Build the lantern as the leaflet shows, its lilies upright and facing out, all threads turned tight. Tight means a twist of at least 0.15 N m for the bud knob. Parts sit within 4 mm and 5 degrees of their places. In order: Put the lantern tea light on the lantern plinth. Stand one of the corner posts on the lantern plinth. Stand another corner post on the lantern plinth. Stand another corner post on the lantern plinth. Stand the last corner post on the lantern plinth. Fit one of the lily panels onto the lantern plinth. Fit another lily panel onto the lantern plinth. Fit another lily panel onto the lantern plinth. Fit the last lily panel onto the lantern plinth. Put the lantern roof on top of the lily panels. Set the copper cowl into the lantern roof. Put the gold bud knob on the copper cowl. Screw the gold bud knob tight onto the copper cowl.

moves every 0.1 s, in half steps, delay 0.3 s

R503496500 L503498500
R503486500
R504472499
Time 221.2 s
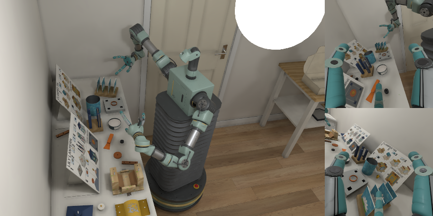C539 R452801726442507419419506558142t500418647i571541647m429541647e483734744 L485797581466507594591479535142t500582647i571459647m429459647e564831534

R504452499
R504438499
R504436499
R503444500
R503460500
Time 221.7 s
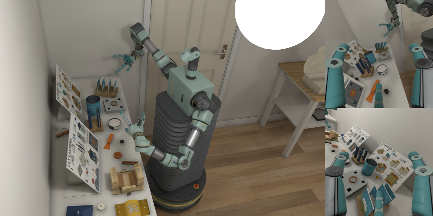C539 R452797726442507419419506558142t500418647i571541647m429541647e483731742 L485797581466507594591478535142t500582647i571459647m429459647e564831534

R503476500
hold
hold
hold
hold
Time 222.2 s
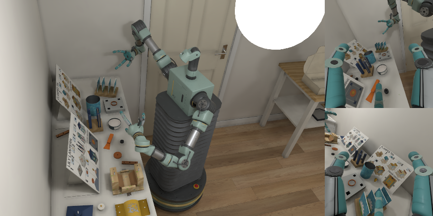C539 R452789726442508419419506558142t500418647i571541647m429541647e486724739 L485797581465507594591478535142t500582647i571459647m429459647e564831534

hold
hold
R506494497
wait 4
R503492500 L504494499
R503482500e497486497 L504482499e497484500
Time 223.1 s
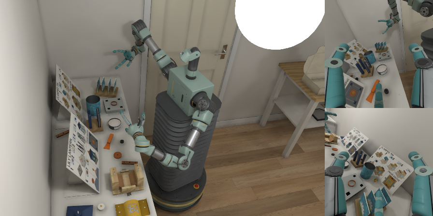C539 R453788726442507419419506558142t500418647i571541647m429541647e487723738 L485797581466507594591479535142t500582647i571459647m429459647e564831534

R503466500e497470497 L504466499e497468500
R504446499e499452496 L504446499e496450498
R506434500e499440493 L503434500e494440500
R506430500e499438493 L503432500e496436498
R503432500e497438494 L503434500e496436498
R503436500e497442497 L503438500e497438500
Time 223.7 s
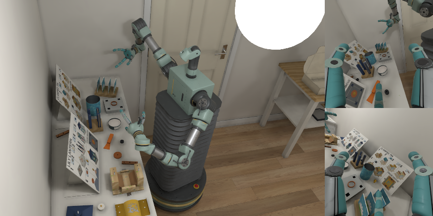C539 R452784726442507419419506558142t500418647i571541647m429541647e487720738 L485793581466507594591479535142t500582647i571459647m429459647e564827534

R503440500e496444498 L503440500e499440501
R504440499e496444498 L504440499e499440501
R504444499e494448500 L504444499e500444503
R504456499e491458503 L504458499e503452503
hold
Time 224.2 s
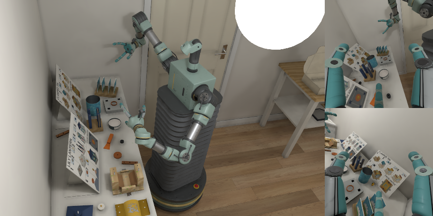C539 R453771726442507419419506558142t500418647i571541647m429541647e488707738 L485781581465507594591479535142t500582647i571459647m429459647e564815533

hold
hold
hold
hold
hold
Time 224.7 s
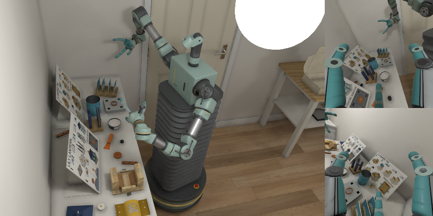C539 R453764726442507419419506558142t500418647i571541647m429541647e487700739 L485773581466507594591478535142t500582647i571459647m429459647e564807534

hold
B501500502
B504501508
B509503519
B514506531
B519508543
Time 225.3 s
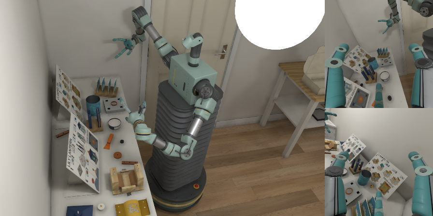C539 R452764726442507419419506558142t500418647i571541647m429541647e487700738 L486773580465507593591479536142t500582647i571459647m429459647e565807534

B524510552
B528511561
B531513568
B533514574
B535515577
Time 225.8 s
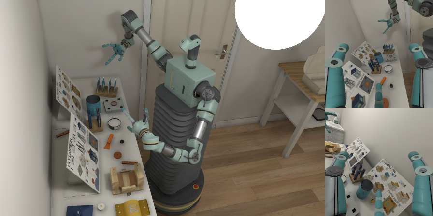C539 R437764698455507411411506546142t500418647i571541647m429541647e471699718 L490773559452507587585478548142t500582647i571459647m429459647e574807525

L506496500 B536515580
B536516580
B535516579
B534515575
B532513570
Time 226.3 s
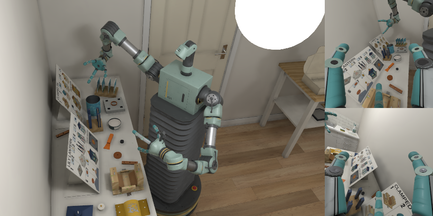C539 R418764639481507402402506519142t500418647i571541647m429541647e447699671 L509773521430507571568478570142t500582647i571459647m429459647e598807512

B529512563
B525510556
B521508546
B516506536
B511505524
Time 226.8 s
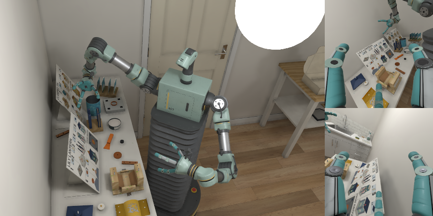C539 R417764582507508401400506493142t500418647i571541647m429541647e436699618 L535773491414507550548478585142t500582647i571459647m429459647e624807505

B506502513
hold
hold
hold
hold
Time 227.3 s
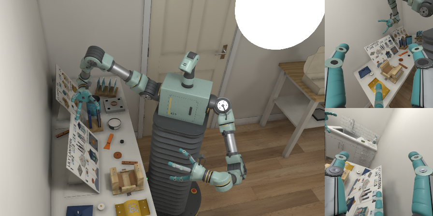C539 R421764561517508402402506484142t500418647i571541647m429541647e436700595 L547773482409507541539478589142t500582647i571459647m429459647e636807505

hold
hold
hold
hold
hold
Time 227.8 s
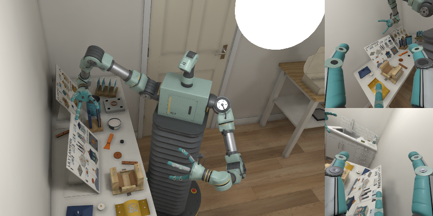C539 R420764561517507402402506484142t500418647i571541647m429541647e436700595 L546773482409507542539478589142t500582647i571459647m429459647e635807505

R509490486498500510500t500505500i496498500m504498500
R516486465498498524500t500512500i490494500m510494500
R531494434507496545500t500511500i490494500m510494500
R540510412517494564500t500509499i491495499m509495499
R545524399531494576500t500506500i491495500m509495500
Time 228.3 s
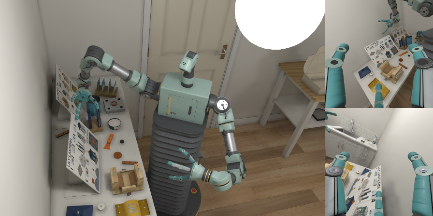C539 R421764561516507402401504484141t500422647i568539647m432539647e436699594 L546773482409507542539479589142t500582647i571459647m429459647e636807505

R546534398543492580500t500505500i490494500m510494500
R545540402555488581500t500506500i490494500m510494500
R543542406562484577500t500507500i490494500m510494500
R542544411567482574500t500508500i490494500m510494500
R540546412569478570500t500508500i490494500m510494500
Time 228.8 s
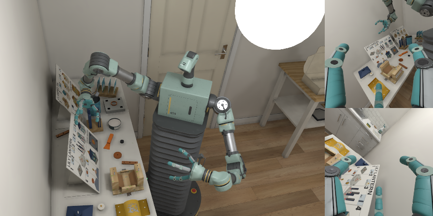C539 R427768543513530405409465477107t500435647i552530647m448530647e446695572 L546773482409507542539478589142t500582647i571459647m429459647e636807505

R540548412570474568500t500508500i490494500m510494500
R540550409570470565500t500508500i489494500m510494500e718662340
R541554406569464561500t500509500i495498500m505498500e711676377
R541556406567462555500t500511500i495497500m505497500e692674417
R537552420553464544500t500512500e651650450
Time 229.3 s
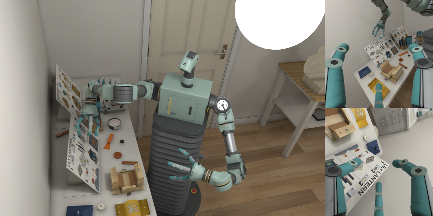C539 R434778526499571430438445444076t500448647i537521647m463521647e480706530 L546773482409507542539479589142t500582647i571459647m429459647e636807505

R527542438537470531500t500503500i494496499m506497499e594660468
R521534452526476522500t500511497i483490494m517490494e550678480
R517530459521478516500t500504499i497498499m503498499e524682491
R517532459519478515500t500503500i505503501m495503501e516666502
R521544444519470515500m491505503e512658513
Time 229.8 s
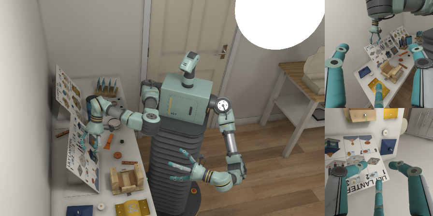C539 R441788511485590459471457415054t500461647i529516646m471517646e513737513 L547773482409507542539479589142t500582647i571459647m429459647e636807505

R529562426519456517500t500499501e512656524
R536580410525446512500e512636527
R541592403532440505500e502602526
R539598402538438497500
R536602405543440490500
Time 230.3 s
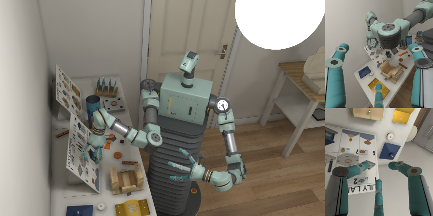C539 R444797500482593469493468406053t500465646i530517646m470517647e518768513 L547773482409507542539479589142t500582647i571459647m429459647e636807505

R532608409541442485500
R529616417537446484500
R526626429527452488500
R521636444516462490500
R515634466509474495500
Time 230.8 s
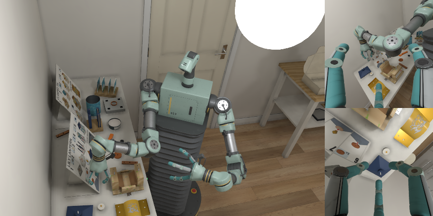C539 R452817481494599491532493405054t500465647i530517646m470517647e516782516 L547773482409507542539479589142t500582647i571459647m429459647e636807505

R507626485
R503600494499494499500
R500574500
R500546503
R498524504
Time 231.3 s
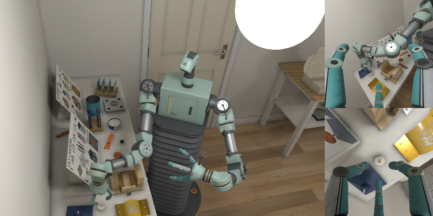C539 R456843472500600502551501414054t500465647i530517646m470517647e506793520 L547773482409507542539479589142t500582647i571459647m429459647e636807505

R500512503
R500502503
hold
hold
hold
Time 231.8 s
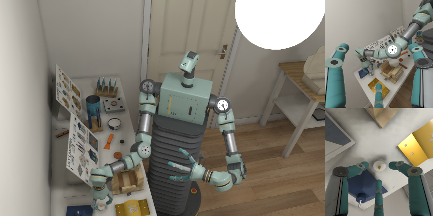C539 R456851472500600500551500414054t500465647i530517646m470517647e504798523 L547773482409507542539479589142t500582647i571459647m429459647e636807505

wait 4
R498496504
R497496506
hold
hold
hold
R499502501
R499508501t500504500i497498500m503498500
R499520501t500504499i496498499m505497499
R500528503499500501500t500503500i498499500m502499500
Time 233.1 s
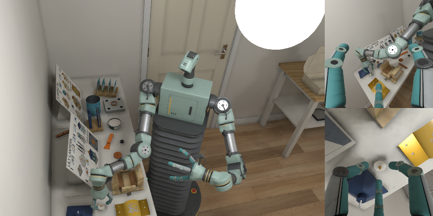C539 R456851472500600500551500414054t500465647i530517646m470517647e504799523 L547773482409507542539479589142t500582647i571459647m429459647e636807505

R500534503t500504499i496498499m505497498
R500534503t500508498i491495497m510495497
R500528503t500504501i497498501m504498501
R498518504t500502501i499499501
R501510504t500502501i502501502m501499502
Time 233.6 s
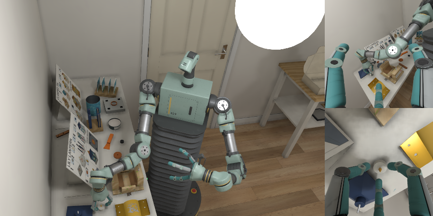C539 R456855472500600500551500414046t500469646i527516646m474515646e503800524 L547773482409507542539479589142t500582647i571459647m429459647e636807505

R500504506t500505500i502501501m499501500
hold
Rt500501500i498499500m503498499
Rt500504498i491495497m510494497
Rt500509495i484491493m517490493
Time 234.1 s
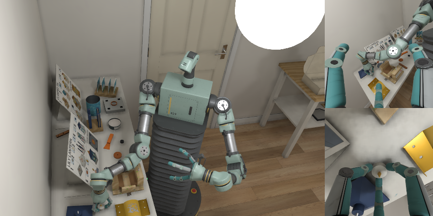C539 R456860472500600500551500414035t500476646i524514647m478513647e503802525 L547773482409507542539479589142t500582647i571459647m429459647e636807505

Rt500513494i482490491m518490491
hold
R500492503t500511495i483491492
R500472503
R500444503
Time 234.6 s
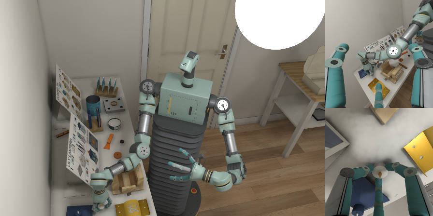C539 R456860472500600500551500414031t500478645i523512646m480511646e503802525 L547773482409507542539479589142t500582647i571459647m429459647e636807505

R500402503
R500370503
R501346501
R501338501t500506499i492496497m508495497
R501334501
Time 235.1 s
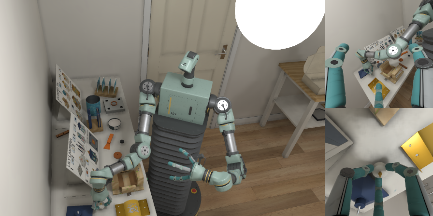C539 R455853472500600500551500414030t500478645i523513646m481510646e504800524 L547773482409507542539479589142t500582647i571459647m429459647e636807505

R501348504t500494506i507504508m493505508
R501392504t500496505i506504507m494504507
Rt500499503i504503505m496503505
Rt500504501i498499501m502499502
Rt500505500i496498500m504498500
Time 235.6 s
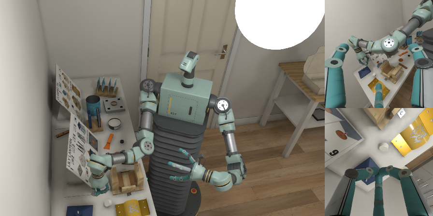C539 R455824472499600499551500414003t500489643i509505642m494503642e508783516 L547773482409507542539479589142t500582647i571459647m429459647e636807505

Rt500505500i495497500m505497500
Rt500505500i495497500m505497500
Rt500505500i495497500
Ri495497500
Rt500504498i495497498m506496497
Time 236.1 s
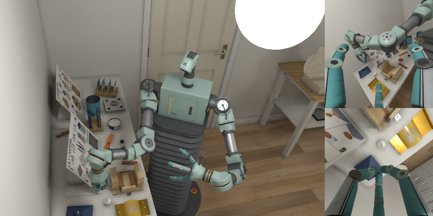C539 R456817472500600500551500414004t500491647i510506647m493504647e509778514 L547773482409507542539479589142t500582647i571459647m429459647e636807505

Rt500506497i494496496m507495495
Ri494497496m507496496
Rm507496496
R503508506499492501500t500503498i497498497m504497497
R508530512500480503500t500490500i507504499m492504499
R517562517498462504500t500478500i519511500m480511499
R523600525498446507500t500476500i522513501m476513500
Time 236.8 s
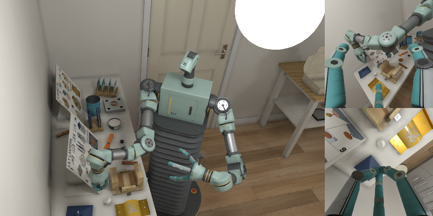C539 R456817472500600500551500414000t500493647i507504647m494504648e509778514 L547773482409507542539479589142t500582647i571459647m429459647e636807505

R525620526497440508500t500482499i517510500m482510500
R521626525498446510500e520608550
R515608519498460507500e499600551
R508584512498474504500e482586548
R504556507e475560535
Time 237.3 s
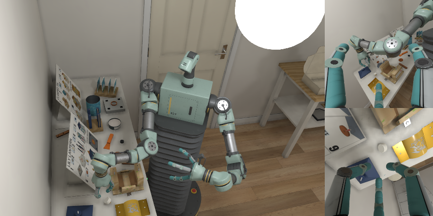C539 R459830474497600499571501429046t500469647i527515647m473515647e514788518 L547773482409507542539479589142t500582647i571459647m429459647e636807505

R503532506
R501516504
hold
hold
hold
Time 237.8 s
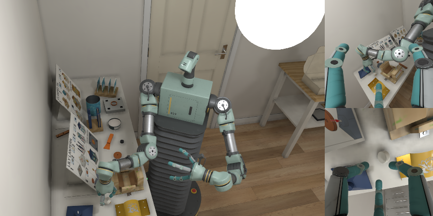C539 R460846476494600497582503444054t500465646i530517646m470517647e513804526 L547773482409507542539479589142t500582647i571459647m429459647e636807505

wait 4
R500502503
R500510503500498500500
R501518501
R501522501
R501520501
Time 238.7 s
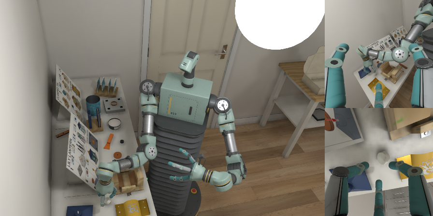C539 R461847476494600497582503444054t500465646i530517646m470517647e513805527 L547773482409507542539479589142t500582647i571459647m429459647e636807505

R500516503
R497510503
R494508503
R490502504
R486496505
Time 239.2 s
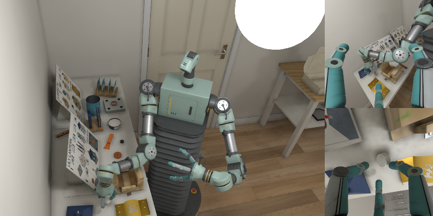C539 R461851476494600497583503444054t500465646i530517646m470517647e512806528 L547773482409507542539479589142t500582647i571459647m429459647e636807505

R481492507
R480488505
R479490507
R479492507
R479494507
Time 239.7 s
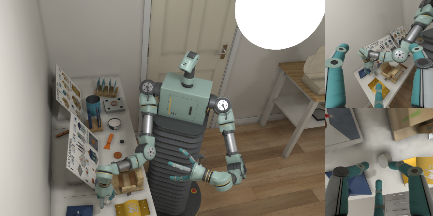C539 R459852476494600497583503444054t500465646i531518646m470517647e510807528 L547773482409507542539479589142t500582647i571459647m429459647e636807505

R480494505
R480496505
R480496505
R486492505
R491488505
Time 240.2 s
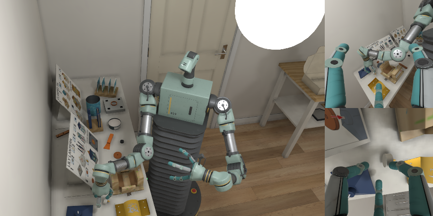C539 R455851477494600497583503444054t500465646i531518646m470517647e507806528 L547773482409507542539479589142t500582647i571459647m429459647e636807505

R500486503
R506484503
R511484500
R514482500
R514482500
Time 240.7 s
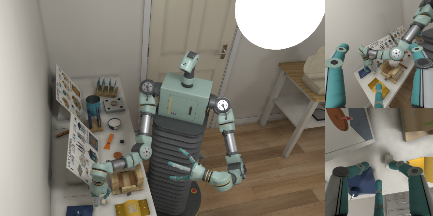C539 R452850477494600497583503444054t500465646i531518646m470517647e505805527 L547773482409507542539479589142t500582647i571459647m429459647e636807505

R513484502
hold
hold
hold
hold
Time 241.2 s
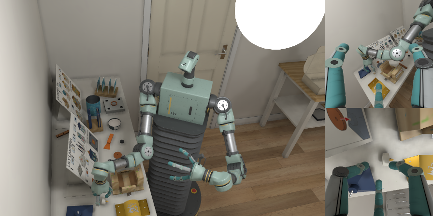C539 R455848477494600497583503444054t500465646i531518646m470517647e508804527 L547773482409507542539479589142t500582647i571459647m429459647e636807505

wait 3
R503506500
R504514499
R507522496
R504524496
R503524497499502501500
R497524500
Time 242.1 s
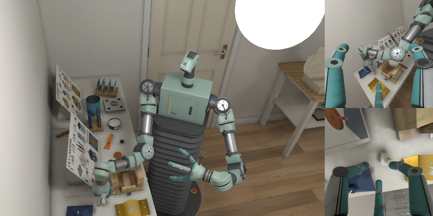C539 R456849476494600497583503444054t500465646i531518646m470517647e508804527 L547773482409507542539479589142t500582647i571459647m429459647e636807505

R494516503
R493506504500500500500
R490496504
R490492504
R490490504
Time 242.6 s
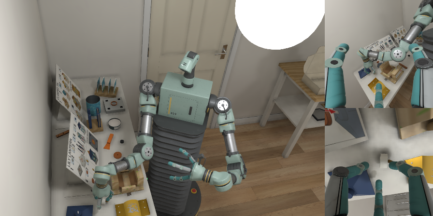C539 R456853475494600497583504444054t500465646i531518646m470517647e508806528 L547773482409507542539479589142t500582647i571459647m429459647e636807505

R490490504
R489490505
R489492505
R489492505
R490492504
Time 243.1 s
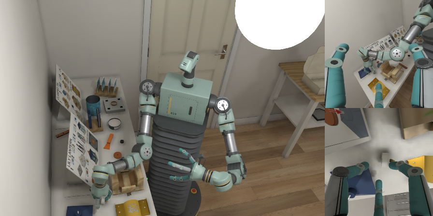C539 R454853476494600497583504444054t500465646i531518646m470517647e506806528 L547773482409507542539479589142t500582647i571459647m429459647e636807505

R490492504
R489492505
R487494504
R487494504
R487494504
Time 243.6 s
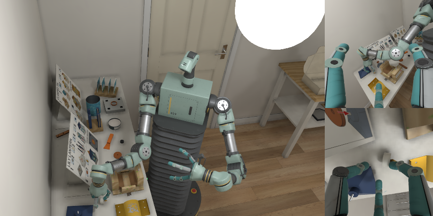C539 R452852476494600497583504444054t500465646i531518646m470517647e505805527 L547773482409507542539479589142t500582647i571459647m429459647e636807505

R489494505
R489496505
R489496505
R489498505
R489496505
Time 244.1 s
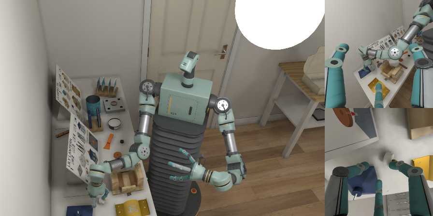C539 R449851476494600497583504444054t500465646i531518646m470517647e503805527 L547773482409507542539479589142t500582647i571459647m429459647e636807505

R493492504
R494486503
R497478503
R500476506
R505482509501500499500
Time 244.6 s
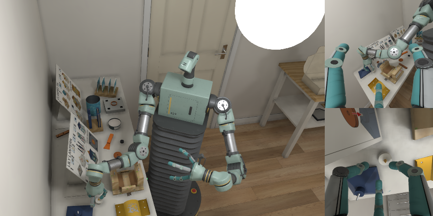C539 R447851476494600497583503444054t500465646i531518646m470517647e501804527 L547773482409507542539479589142t500582647i571459647m429459647e636807505

R514490514502500496500
R519496520504500493500
R525502523504500490500
R521502522e503506503
R517502517503500494500
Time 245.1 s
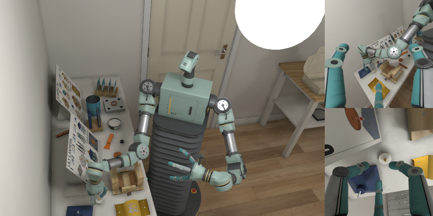C539 R448848477495600497583503444054t500465646i531518646m470517647e502803526 L547773482409507542539479589142t500582647i571459647m429459647e636807505

R511500512502500496500
hold
R503498506
hold
hold
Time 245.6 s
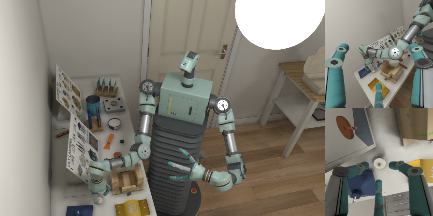C539 R452849480499600500583501444054t500465646i531518646m470517647e504804527 L547773482409507542539479589142t500582647i571459647m429459647e636807505

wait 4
R498498504500490500500
R498502504500480500500
R497504506501472499500
R497506506501470499500
R497512506
R498520504499486499500t500503500i497498500m503498500
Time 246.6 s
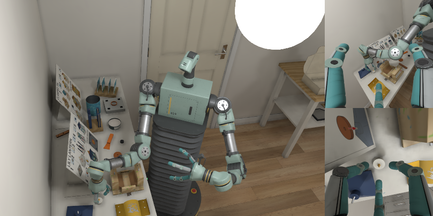C539 R452849481499600500585500447054t500465646i531518646m470517647e504805527 L547773482409507542539479589142t500582647i571459647m429459647e636807505

R501532504i496498499m505497498
R500540503i498499500m502499500
R500538503t500503499i495497499m505497499
R500532503t500508498i490494497m510495497
R500522503t500504501i497498501m503498501
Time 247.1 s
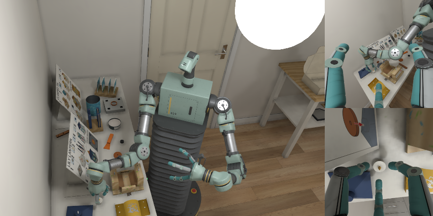C539 R451853481500600500591500459049t500468646i528516646m472516646e503806528 L547773482409507542539479589142t500582647i571459647m429459647e636807505

R500514503t500502501i499499501m501499501
Rt500502501i504502502m496502502
Rt500504500
Rt500504500
Rt500504500
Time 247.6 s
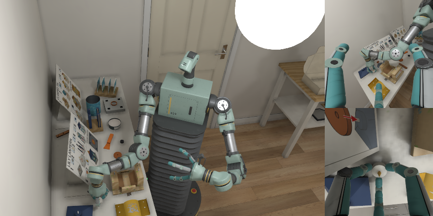C539 R451859481500600500591500460037t500473646i523513646m478513646e502808530 L547773482409507542539479589142t500582647i571459647m429459647e636807505

Rt500504500
Rt500504500
Rt500504500
Rt500505500
R500492503t500505500
